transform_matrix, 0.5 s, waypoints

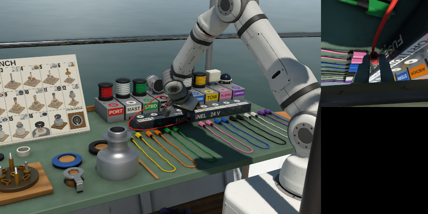R 646 -13 896, 29 -57 -77, 92 40 5, 16. Camera -517 771 1429, 82 -46 -34, -48 -88 3
matrix: -0.281 0.915 0.289 0.646 0.719 0.400 -0.568 -0.013 -0.635 0.048 -0.771 0.896; gripper: 0.016

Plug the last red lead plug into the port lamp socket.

matrix: 0.015 0.799 0.601 0.712 0.914 0.233 -0.332 0.079 -0.405 0.555 -0.727 0.963; gripper: 0.000
